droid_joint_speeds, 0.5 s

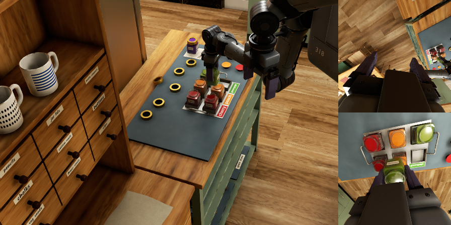R joints 1 1 78 97 -3 -99 -26, 134 -637 166, 0 0 -100, -75 -66 -1, 55. L joints 152 1 -115 115 -38 45 -147, 316 -54 583, 0 0 -100, 0 -100 0, 94. Torso joints 695. Base. Camera 887 691 1333, -27 -69 -67, -90 43 -8

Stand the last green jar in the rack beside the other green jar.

[-0.03, 0.26, 0.43, -0.52, -0.08, 0.27, -0.32, 0.53, 0.00, 0.00, 0.00, 0.00, 0.00, 0.00, 0.00, 0.00, 0.000, 0.000, 0.000, 0.000]
